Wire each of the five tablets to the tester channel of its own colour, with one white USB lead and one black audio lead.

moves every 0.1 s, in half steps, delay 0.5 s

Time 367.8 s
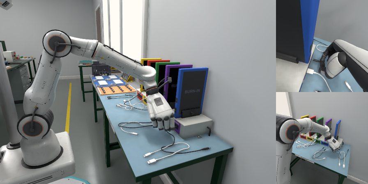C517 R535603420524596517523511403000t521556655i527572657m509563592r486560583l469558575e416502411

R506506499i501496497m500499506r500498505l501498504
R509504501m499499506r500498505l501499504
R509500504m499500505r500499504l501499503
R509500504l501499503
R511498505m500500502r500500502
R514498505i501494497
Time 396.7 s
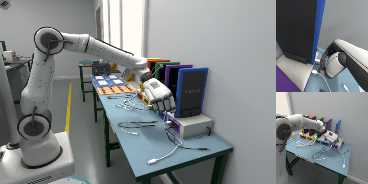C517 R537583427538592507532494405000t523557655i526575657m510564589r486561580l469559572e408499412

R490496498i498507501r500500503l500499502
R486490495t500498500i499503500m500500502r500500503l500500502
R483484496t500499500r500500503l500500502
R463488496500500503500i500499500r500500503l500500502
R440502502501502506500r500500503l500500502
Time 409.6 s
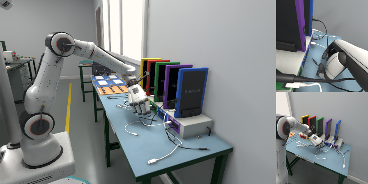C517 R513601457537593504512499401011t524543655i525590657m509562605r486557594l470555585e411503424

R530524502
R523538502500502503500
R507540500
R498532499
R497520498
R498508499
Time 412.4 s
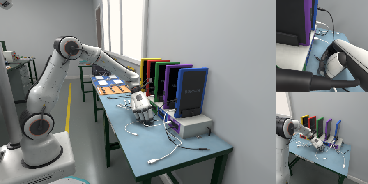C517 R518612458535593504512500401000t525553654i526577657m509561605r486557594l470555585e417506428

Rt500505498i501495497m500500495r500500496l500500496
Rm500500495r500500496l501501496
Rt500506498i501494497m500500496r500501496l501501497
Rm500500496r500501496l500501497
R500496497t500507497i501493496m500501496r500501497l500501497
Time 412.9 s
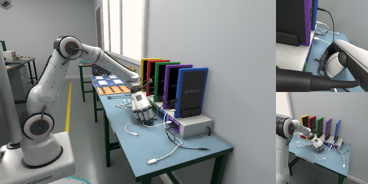C517 R518612458535593504512500401000t525554654i527574657m509562602r486557591l470556582e417506428

R500486497500498500500t501508497r500501497
R500476493501494498500t501509496i502492495m500501497r499501497l500501498
R502468480500484497500t500507497i501494497m500501496r499501497l500501497
R505466465500476497500t500505498i501495498m500500496r500501497l500501497
R509474453500472497500t501506497i501494497m500501497r500501497
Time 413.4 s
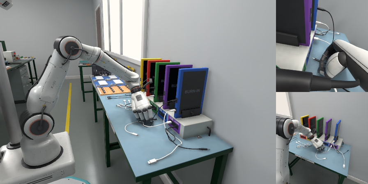C517 R518612458535594504511500401000t525554654i527573656m509562596r486558586l470557578e417506428

R513486450500474497500t501508497i502493496r500502498l500501498
R517494465501482498500t501509496i502492495m500501499r499502498
R520494482501490498500t501510495i502490494m500500499
R512496494t501511494i501489493
Rt501510495i501490494
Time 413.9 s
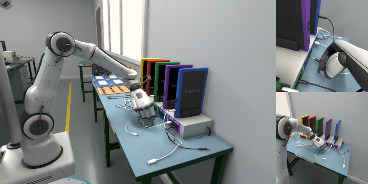C517 R519605452535593510528500404000t525554655i527573657m510563591r486559581l469559574e409501420

Rt502509496i501492495
Rt501506497i501494497m500500499
hold
R501500498
R504502498498500503500
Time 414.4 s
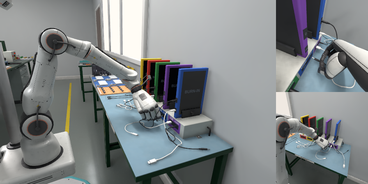C517 R523605447535593514537500407000t524555655i527573657m510564589r485561580l468560572e407500416

R507504497497500508500
R508506499496500509500
R507504497497500508500
R506500499
R507498500
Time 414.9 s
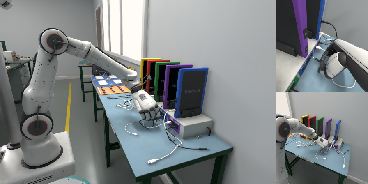C517 R523605447533593513537499407000t524555655i527573657m510564588r485561580l468560572e408500417

hold
R502496501
Rt501507497i501493496
R500494503t502509496i502492495m500500501
R500494503t502510495i502491494
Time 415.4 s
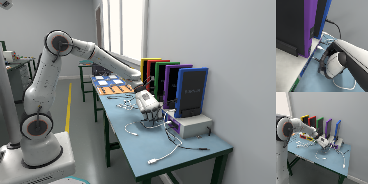C517 R525606447529595511537500407000t524555655i527573657m510564588r485561580l468560572e412502419

R500494503t502511495i502490494
R499496502t502510495
R499494502t501506497i501494497m500500499
R500492500
R501490498
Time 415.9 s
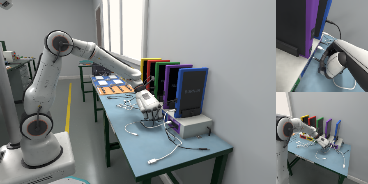C517 R525605447529595511537500407000t524555655i527573657m510564589r485561580l468560572e412502419

R501490498t501507497
R501492498t502508496i502492495m500500501
Rt502509496i502491495
Rt502511495i502490494
Rt502512494i502489493
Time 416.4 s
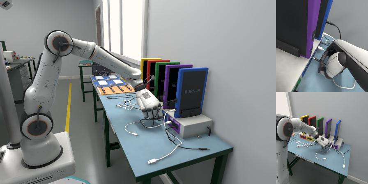C517 R526604448529595511537500407000t523555655i527573657m510564588r485561580l468560572e411502419

Rt502513493i502487492
R502498501t503516492i503484490
R506498502t504524486i502476483m499500501r500500501l501499501
R507496505t504526484i500474480
R508496503t506524486i504476482m500500499r500500499l501500500
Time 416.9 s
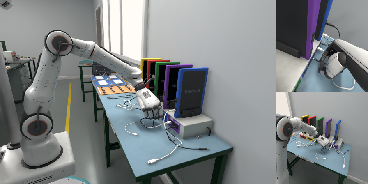C517 R526603448529595511536500407000t523555655i527574657m510564589r485561580l468560572e411501418

R509498504t507525485i505475481m500500499
R512498504t508526484i506474480r500501499
R514496505t508526484
R515496506
R517496507
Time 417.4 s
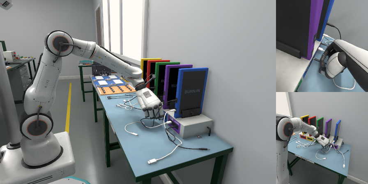C517 R527603448529595511536500407000t521556655i527574658m509564590r485561580l469559573e412502419

R515496506
R517496507
hold
hold
R511496505t508525485i506475481
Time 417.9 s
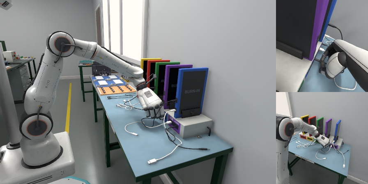C517 R528603449529595511536500407000t520556655i526574658m509564589r486561580l469560572e414503420

R505496503t507517490i504484487m500500503r500499502l501499502
R502496501t505503497i501499495m500498511r500498506l501497507
R500496500t504494500i499509499m500499510r500498508l502496509
R496494499t505492501i499510500m500499506r500498505l501498509
R492496497t502492501i498510501m500500503r500500503
R489492495t500497500i499504500m500500503r500500503l500500503
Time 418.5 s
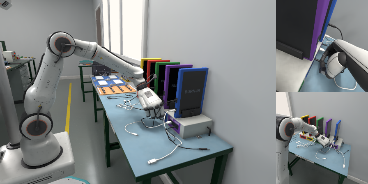C517 R528603449529595511536500407000t520556654i526574658m509564590r486561580l469559573e414503420

R489480495500498500500t500499500m500500503r500500503
R489460495500492500500t500495500i500504500m500500503r500500503
R489444495500484500500m500500503r500500502
R490438493500474500500m500500503r500499502
R490436493499466502500
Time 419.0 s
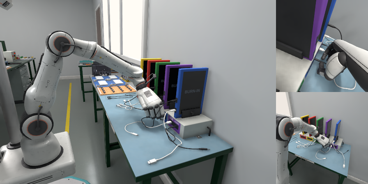C517 R527602449529595511537499407004t525548654i525586656m509562601r486559589l470556584e412502419

R491434491500462500500r500499502
R490434493500462500500
R490434493500464500500
R491434491500464500500
R490436486500464500500
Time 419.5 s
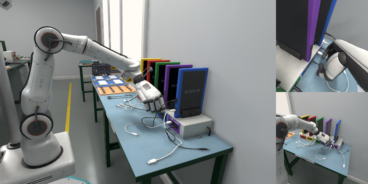C517 R524588448526595516554499416010t525544654i525590656m509562605r486558593l470555584e402498411

R491436481500462500500
R492442473500464500500
R493448461500464500500
R497458449500462500500
R500468441500462500500
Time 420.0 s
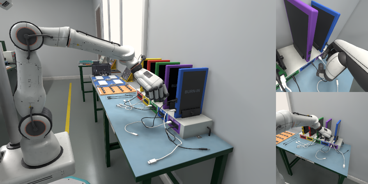C517 R521569446517595524582500442011t525543654i525590656m509562605r486557594l470556584e388496403

R502482438500464500500
R502492438500466500500
R502496435498464499500
R504498435498464499500
R504500435500464500500
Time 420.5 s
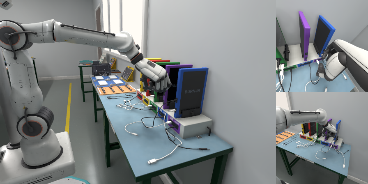C517 R520559436508596528596500471011t525543654i525590656m509562605r486557594l470556584e381496400

R504502435500462500500
R503500436498462499500
R503500433498462499500
R503500433499462502500
R503500436499462502500
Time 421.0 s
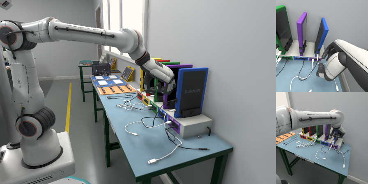C517 R521558419499596529600500504011t525543654i525590656m509562605r486557594l470556584e386496401

R504500439499462502500
R503502436499462502500
R502506435499464502500
R502510438499464502500
R502520442499462502500
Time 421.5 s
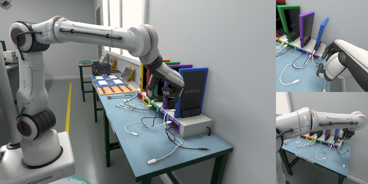C517 R521557401489596526592499539011t525543654i525590656m509562605r486557594l470556584e401497396

R502530448499462502500
R501544457499462502500
R500552468497462500500
R499560480497462500500
R499564492499462502500
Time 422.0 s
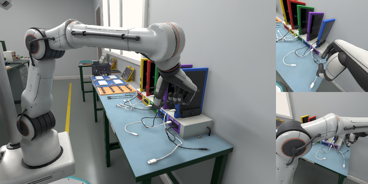C517 R522559384482596521573499569011t525543654i525590656m509562605r486557594l470556584e419504386

R498566499498462503500
R498564503497464500500
R499564504497462500500
R498564503499462502500
R498564503500462500500
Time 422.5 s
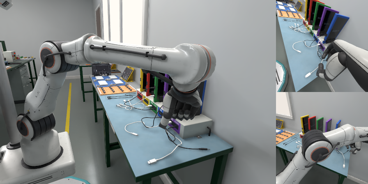C517 R522574375476596513544499590011t525543654i525590656m509562605r486557594l470556584e434514379

R498562503500464500500
R498552503499470502500
R498542503499476502500
R499522502500486500500
R497506500
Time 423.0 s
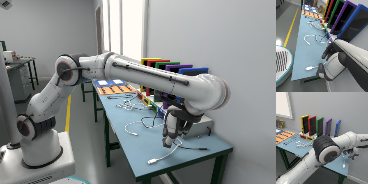C517 R522592375474596503510500599011t525543654i525590656m509562605r486557594l470556584e445523378

hold
R497496500498500499500
hold
hold
hold
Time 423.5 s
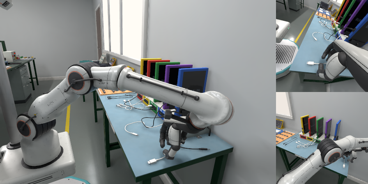C517 R522601375473596498492500600011t525543654i525590656m509562605r486557594l470556584e450529378

hold
hold
R496498502
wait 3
R478510497500496500500t500502500i500499500r500500499
R460524494501492498500t500506498i500495498m500500497r500500497l500500498
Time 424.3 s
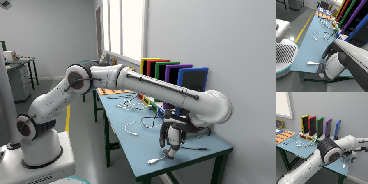C517 R522601375474596498492500600011t525543654i525590656m509562605r486557594l470556584e450528378

R471536496501492498500t500502499i500498499m499500500r500500499l501500500
R490540500500494500500t500505498i501495498m500500497r500500497l501500498
R497534500500496500500t500498501i500501501m500500502r500500502l500500501
R497522500
R498510499l500500502
hold
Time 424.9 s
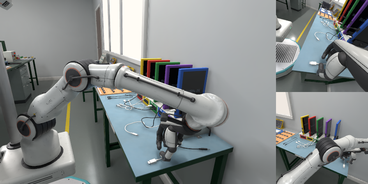C517 R517606374475597497488500599005t525547653i525587655m509562604r486557592l470556583e447525379

hold
R499496502
hold
hold
hold
